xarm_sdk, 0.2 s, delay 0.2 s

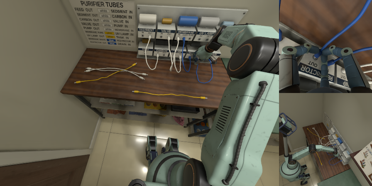R 658 -151 52, 32 4 -95, -13 99 0, 8, tips 0 -26 131, 5 -3 133, -5 -1 133. Base. Head 6 60. Camera 44 216 566, 49 5 -87, 10 -100 0
arm.set_servo_cartesian([657.7, -151.4, 52.4, -179.9, 18.9, -172.2])
arm.set_gripper_position(50)
arm.move_thumb(0.0, -25.8, 131.4)
arm.move_index(4.8, -3.2, 132.9)
arm.move_middle(-4.6, -1.4, 132.6)
base.move(0.0, 0.0, 0.0)
head.move(5.6, 60.3)

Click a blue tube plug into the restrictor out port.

arm.set_servo_cartesian([664.8, -142.6, 54.4, -179.1, 22.2, -168.4])
arm.set_gripper_position(134)
arm.move_thumb(0.0, -13.9, 125.3)
arm.move_index(-19.9, -11.2, 108.0)
arm.move_middle(18.5, -11.3, 108.5)
base.move(-0.1, 0.0, 0.0)
head.move(5.6, 60.2)
